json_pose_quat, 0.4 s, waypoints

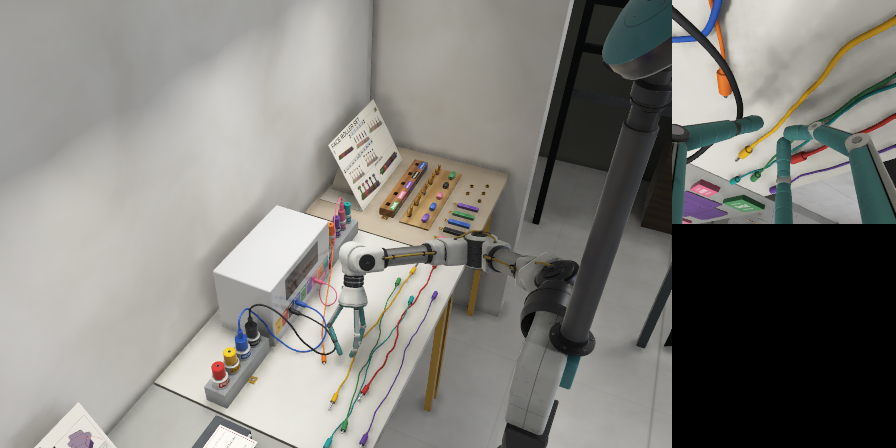R 532 -118 901, -21 46 -86, -96 -26 9, 17, tips 0 -31 200, 6 3 200, -6 3 200. Base. Camera -9 978 2341, 37 -69 -62, -88 -47 0
{"arm": {"position": [0.532, -0.118, 0.901], "rotation": [0.122, -0.758, 0.596, 0.234], "gripper": 0.017, "thumb": [0.000, -0.031, 0.200], "index": [0.006, 0.003, 0.200], "middle": [-0.006, 0.003, 0.200]}, "base": [0.000, 0.000, 0.000]}

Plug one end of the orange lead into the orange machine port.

{"arm": {"position": [0.601, -0.109, 0.885], "rotation": [0.121, -0.763, 0.591, 0.230], "gripper": 0.015, "index": [0.005, 0.003, 0.200], "middle": [-0.005, 0.003, 0.200]}, "base": [0.000, 0.001, 0.000]}
